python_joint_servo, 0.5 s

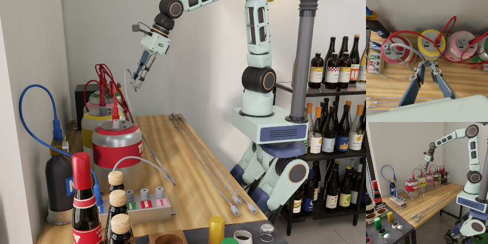R joints -26 4 -13 105 -10 47 2, 544 83 326, 44 -4 -90, 24 -96 16, 16. Torso joints 324. Base. Camera 671 1325 551, -22 -93 -29, -97 23 0
arm.servo_j([-0.446, 0.069, -0.222, 1.828, -0.167, 0.812, 0.031])
arm.gripper.move(0.016)
torso.move(0.324)
base.move(0.000, 0.000, 0.000)

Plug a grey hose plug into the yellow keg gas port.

arm.servo_j([-0.377, 0.219, -0.243, 1.789, -0.044, 0.458, 0.115])
arm.gripper.move(0.000)
